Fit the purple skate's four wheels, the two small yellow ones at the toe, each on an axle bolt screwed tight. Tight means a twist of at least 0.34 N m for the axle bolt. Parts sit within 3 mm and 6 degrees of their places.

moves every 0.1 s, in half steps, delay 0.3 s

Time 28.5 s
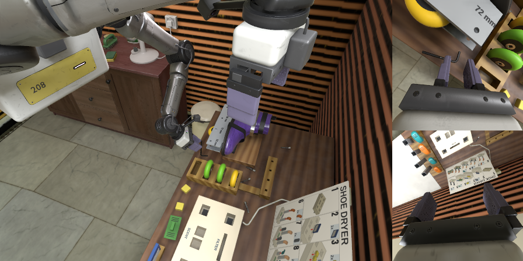C545 R520556322500600500559500581094e440525316 L496702425566575501515489402029e480629496

L540480413486428540500
L533492424491434535500
L526500445497442528500
L515506464502458519500
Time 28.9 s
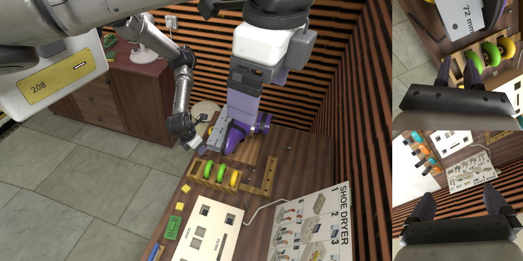C545 R520556322500600500559500581094e440525316 L500694410537592511563483424029e482635485

L507508481502474511500
L501506494501488504500
L500502500500496502500
hold
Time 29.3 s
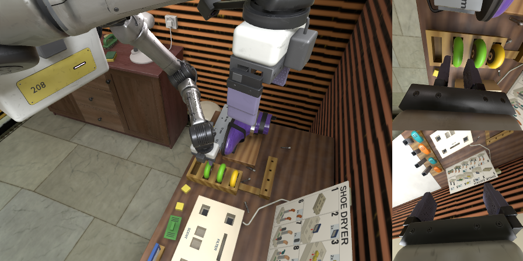C545 R520556322500600500559500581094e440525316 L506693397511598518590498457029e482641468

hold
L501510502500500500510
L501522502
L499536504
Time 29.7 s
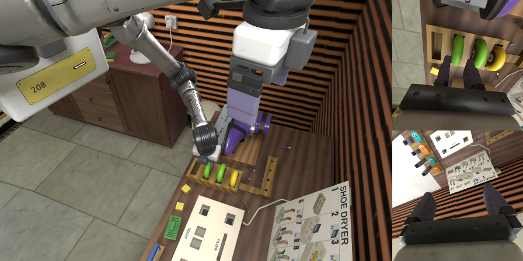C545 R520556322500600500559500581094e440525316 L506694396507598518593500463029e481642467

L499542504
L500536502
L500522500
L500510500
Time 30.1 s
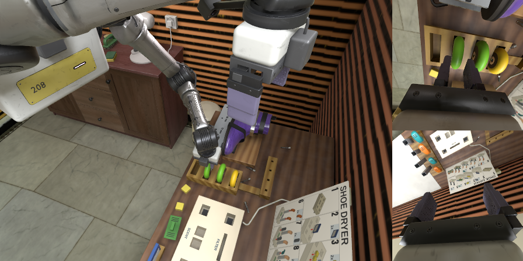C545 R520556322500600500559500581094e440525316 L506698397507598518593500463029e481643466

hold
hold
hold
L500500498500500498476
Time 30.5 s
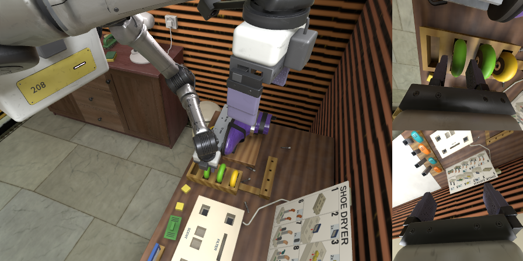C545 R520556322500600500559500581094e440525316 L506703397507598518593500463039e479643466

hold
L500500500500500500500
hold
hold
hold
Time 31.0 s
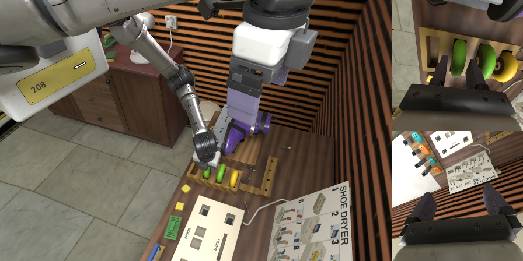C545 R520556322500600500559500581094e440525316 L506703397508598519593499463039e479644466

hold
hold
L500496500
L500488500
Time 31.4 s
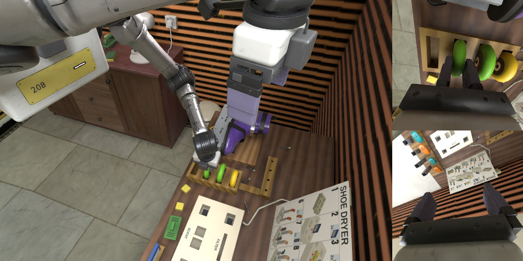C545 R520556322500600500559500581094e440525316 L506703397508598519593500463024e479643466

L500474500
L498458501499500498500
L494438507494500490500
L487422518490502481500
L479418534486504472500
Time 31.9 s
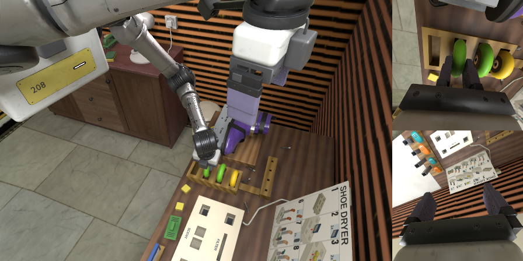C545 R520556322500600500559500581094e440525316 L506700397508598518593500463024e480643466

L474424555482504465500
L473442578479504460500
L476464599477504457500
L481484613477504457500
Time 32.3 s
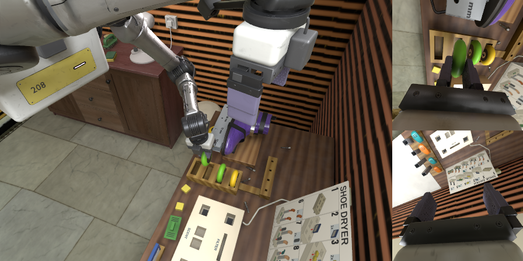C545 R520556322500600500559500581094e440525316 L503684402524597510591482462024e480640476

L490496619479504458500
L499502621479504458500
L509504622479506458500
L516504621479506458500
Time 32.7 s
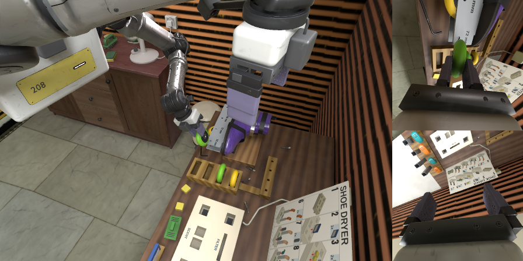C545 R520556322500600500559500581094e440525316 L498677423552585494579449465024e475626503

L525504619479506458500
L529506618477504457500e503430530
L533506619477504457500e502454517
L532512613477504457500
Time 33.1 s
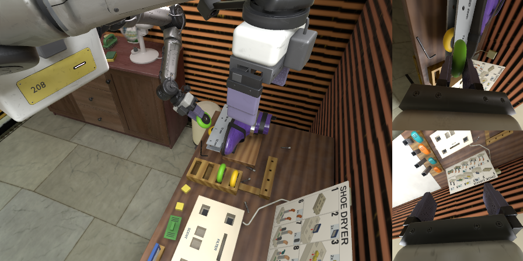C545 R520556322500600500559500581094e440525316 L500678449574564480558423472024e471603523

L531522600479504460500
L527538583478502462500
L524554561480502464500
L519564542483502467500
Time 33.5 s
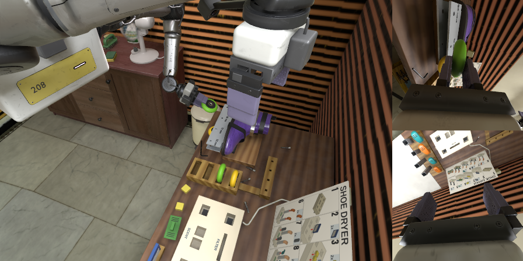C545 R520556322500600500559500581094e440525316 L507681473588535469531406484024e471593528

L514562526488502474500
L511550515490502483500
L508532508495500488500
L505516503
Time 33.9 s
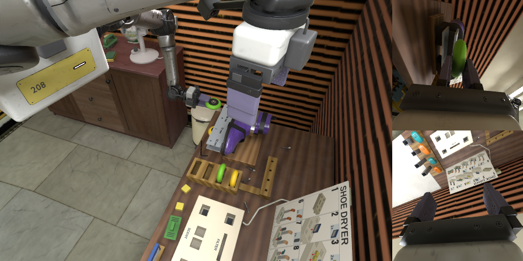C545 R520556322500600500559500581094e440525316 L511692485593508464507400496024e460608526

L502506500499500498500
L502500500
hold
hold
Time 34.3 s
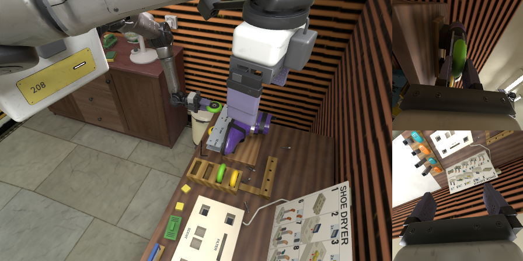C545 R520556322500600500559500581094e440525316 L513698487593500463500400500024e455619520

L507500498
L516500494
L530498489
L539498485
L545498482
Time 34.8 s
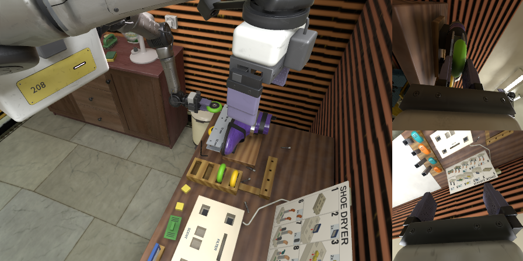C545 R520556322500600500559500581094e440525316 L513699487593500463500400500024e455620520

L545498482
L541498483
L532498487
L521498491
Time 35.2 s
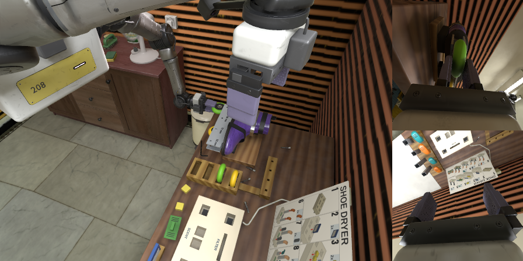C545 R520556322500600500559500581094e440525316 L520699484593500463500400500024e458621518

L513498497
L506498499
hold
hold
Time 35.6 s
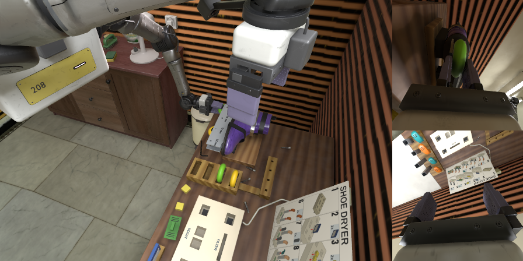C545 R520556322500600500559500581094e440525316 L527699481593500463500400500024e461622516

L500500500500498500516
hold
hold
hold
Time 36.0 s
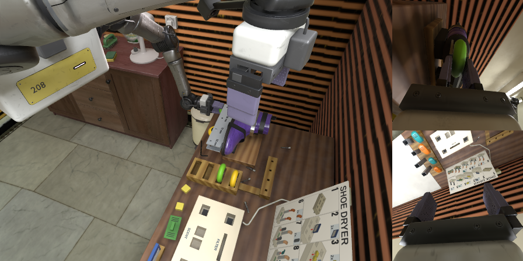C545 R520556322500600500559500581094e440525316 L528699481593500463500400500024e461622515

hold
hold
L498500500
L491498502
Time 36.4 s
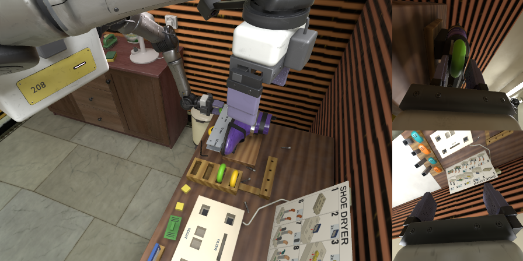C545 R520556322500600500559500581094e440525316 L528698481593500463500400500040e461622515

L479498503501500502500
L460494494506500510500
L444488478510498517500
L437484454516496529500
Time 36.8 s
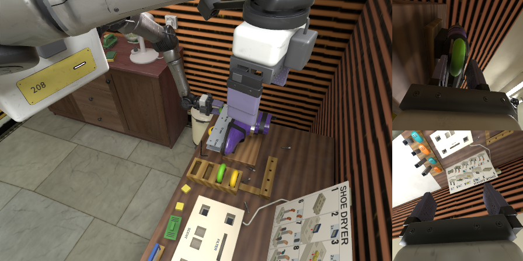C545 R520556322500600500559500581094e440525316 L527698481593500463500400500040e461622516

L435484429520496538500e512450528
L439484405522496544500
L445488390524496547500
L450492383524496547500
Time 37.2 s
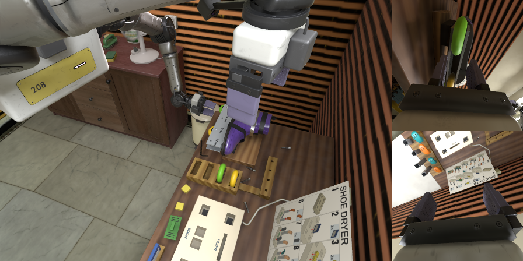C545 R520556322500600500559500581094e440525316 L515696475592519466517402491040e459615522

L457492380524496547500e519530474
L467492381526496547500e529546456
L479494382526496547500
L496496382525494549500
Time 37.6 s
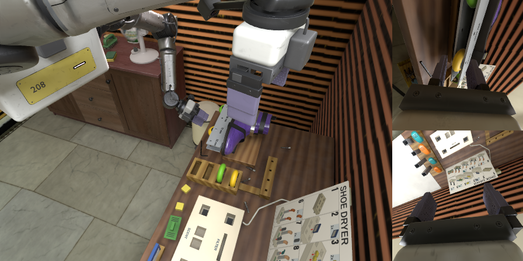C545 R520556322500600500559500581094e440525316 L504693452581553476548415477040e462611523

L512496382525494549500
L532496384525496549500
L543498389526496547500
L550500395524496545500
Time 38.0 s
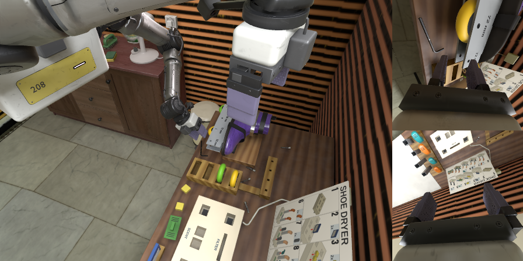C545 R520556322500600500559500581094e440525316 L501692427559580491574442467040e468624510

L551502401523496543500
L547504417520496538500
L543508434515496530500
L531510458509496521500
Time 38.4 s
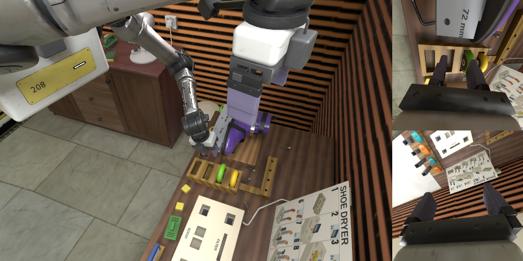C545 R520556322500600500559500581094e440525316 L510692404529595508589476462040e479637484

L520506478505498514500
L508504494
hold
hold
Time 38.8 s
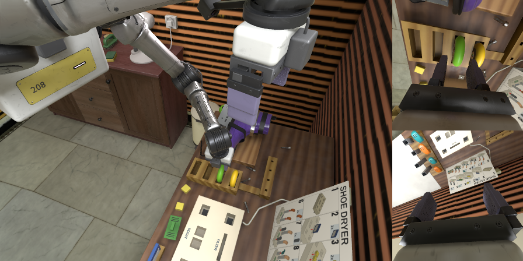C545 R520556322500600500559500581094e440525316 L518693392509598518593498463040e487639461

hold
L502510500
L501522502
L499536504502500500500
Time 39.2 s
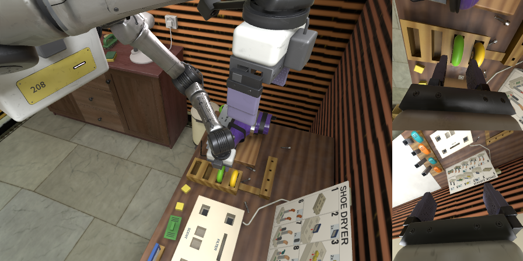C545 R520556322500600500559500581094e440525316 L519694391508598518593500463040e487639459

L499542504
L500534502
L500522500
L500510500
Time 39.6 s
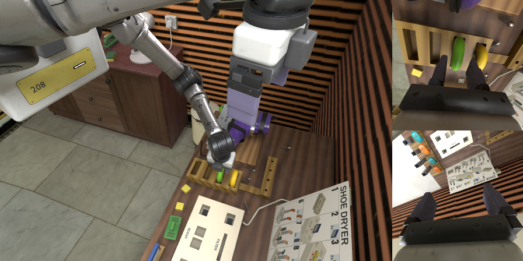C545 R520556322500600500559500581094e440525316 L519699392507598519593500463040e487640458

hold
hold
L500500500500500500474
hold
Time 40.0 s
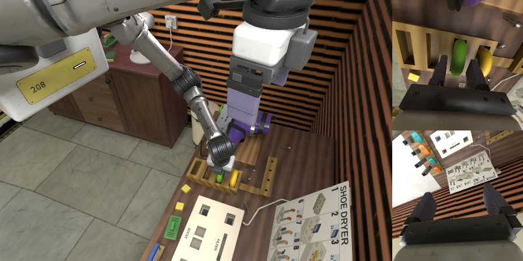C545 R520556322500600500559500581094e440525316 L519703392507598519593500463040e485641457

hold
hold
hold
hold
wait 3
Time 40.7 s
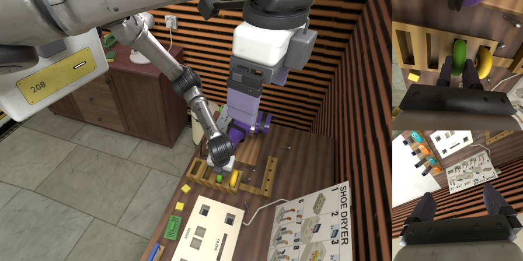C545 R520556322500600500559500581094e440525316 L519703392507598519593500463024e485641457

L500492500
L500482500
L498466501497500495500
L493452504496500491500
L480442516492502484500
L465440524484504471500
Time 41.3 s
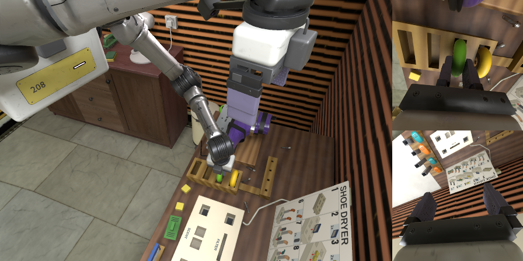C545 R520556322500600500559500581094e440525316 L518702392507598519593500463024e486641458

L443450538479504460500
L425464548474506453500
L410480556473506448500
L408492564472506448500
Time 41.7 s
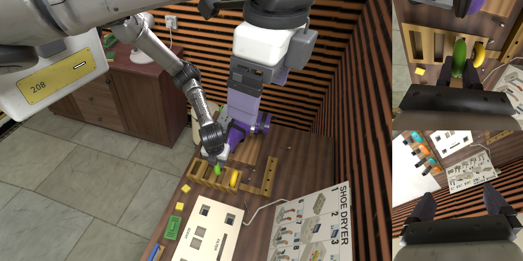C545 R520556322500600500559500581094e440525316 L515690394520597512591485462024e485639468

L418502573472506448500
L434504585472506446500
L462504598473506448500
L486504608475506451500
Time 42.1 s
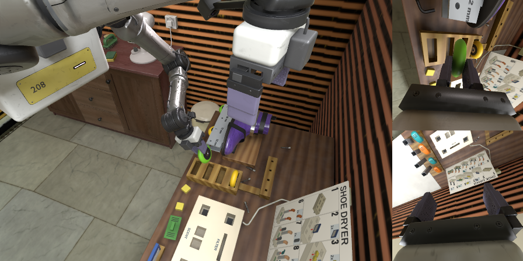C545 R520556322500600500559500581094e440525316 L497685406554584493578447465024e473637490

L515504615476506453500e491432570
L533506617478506456500e506436553
L543508618479504458500e509448537
L546510614479504460500
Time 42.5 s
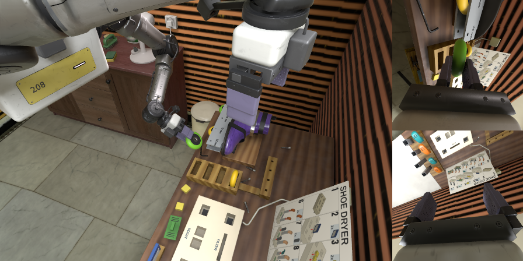C545 R520556322500600500559500581094e440525316 L488686426579556476551417476024e462627511

L545518604480504464500
L544528591481502467500
L535538568486500474500
L526542547490500481500
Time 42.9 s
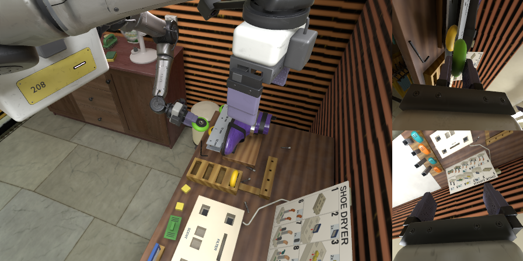C545 R520556322500600500559500581094e440525316 L496688450591525466523403488024e463616519

L518534527493500488500
L511522513496500493500
L507508506
hold
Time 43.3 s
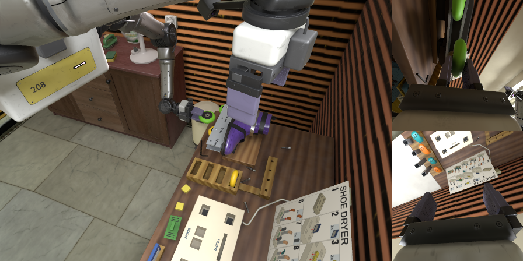C545 R520556322500600500559500581094e440525316 L503696466593504463503400498024e460620518

hold
hold
L507500496
L516500494
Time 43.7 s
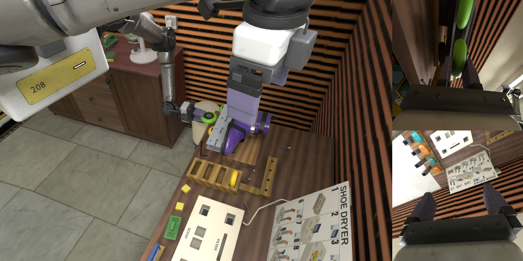C545 R520556322500600500559500581094e440525316 L505698468593500463500400500024e459623516

L528500488
L539500485
L546500480
L546498480
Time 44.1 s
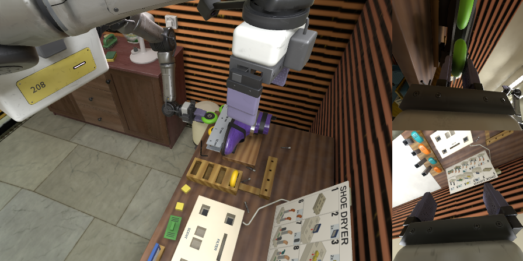C545 R520556322500600500559500581094e440525316 L506698467593500463500400500024e460623515

L539498483
L532498487
L522500493
L511500497
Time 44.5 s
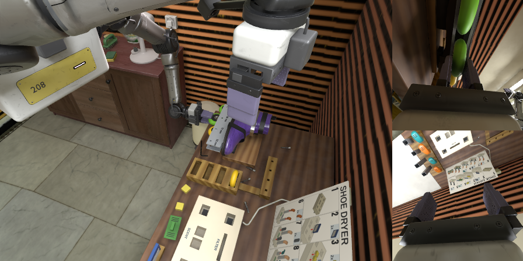C545 R520556322500600500559500581094e440525316 L515699464593500463500400500024e463624513

L504498499
L502498499
hold
hold
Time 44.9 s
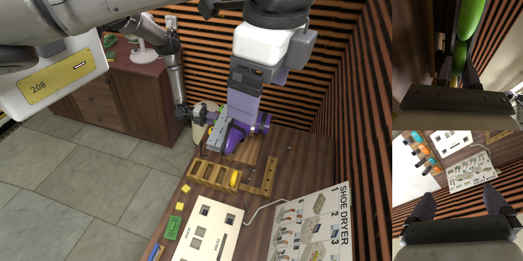C545 R520556322500600500559500581094e440525316 L520699462593500463500400500024e464625511

L500500500500500500516
hold
hold
hold
hold
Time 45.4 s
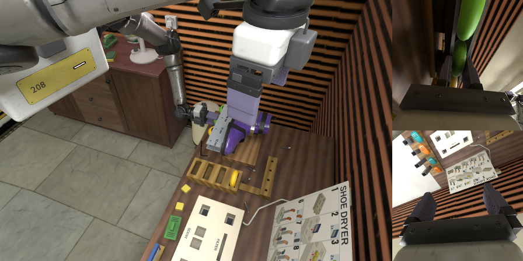C545 R520556322500600500559500581094e440525316 L520699462593500463500400500024e464625511

hold
L498500501
L489498503
L479498503501500502500
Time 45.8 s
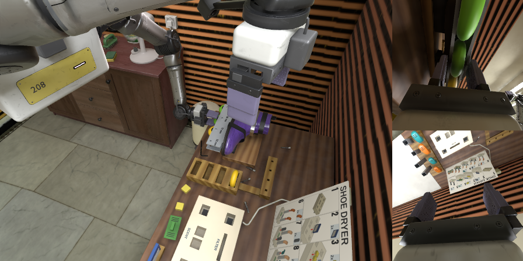C545 R520556322500600500559500581094e440525316 L520699462593500463500400500040e464625511

L460494494505500512500
L447488483511498521500
L438480458517496531500e508462527
L436474433521496540500
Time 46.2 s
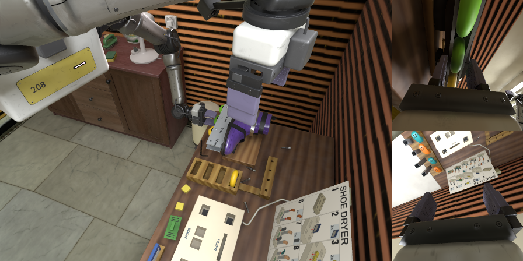C545 R520556322500600500559500581094e440525316 L517698462593502463502400499040e464624512

L442474408522496544500
L452474394524494547500
L470476386526494547500e520528470
L487480384526496547500e531540450
